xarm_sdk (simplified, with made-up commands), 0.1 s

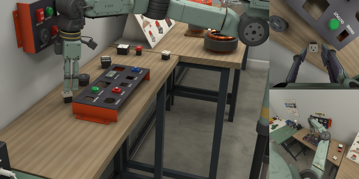R 666 512 71, 7 8 -99, -78 62 0, 45. Camera -55 1325 578, 45 -77 -45, -86 -51 0
arm.set_servo_cartesian([666.4, 511.6, 71.0, -180.0, 6.2, -128.6])
arm.set_gripper_position(320)

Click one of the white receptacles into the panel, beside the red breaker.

arm.set_servo_cartesian([667.7, 512.4, 67.2, -180.0, 6.3, -128.8])
